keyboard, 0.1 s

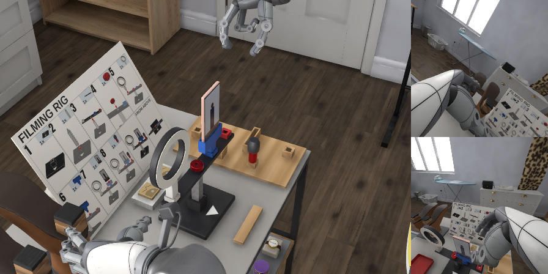R 75 678 1086, -26 84 -48, -89 -2 45, 44, tips 14 21 134, 26 81 136, 7 81 135, -11 44 71. L -158 742 639, -15 43 89, 97 -12 22, 104, tips 9 10 133, 25 -112 135, 6 -113 135, -11 -113 131. Base. Camera 1072, 0 65 76, 100 0 0

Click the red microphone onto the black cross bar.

R> d10 f17 w5 x1
